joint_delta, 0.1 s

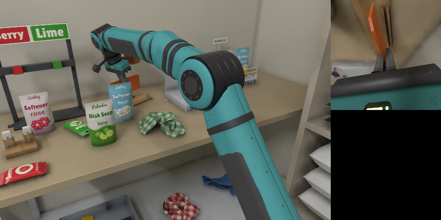R joints -15 31 61 -20 84 79, 964 165 91, 16 -30 -94, 88 47 0, 3. Base. Camera -64 383 457, 84 -33 -43, -38 -93 -2

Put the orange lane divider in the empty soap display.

R527444542516466365497 B500500500
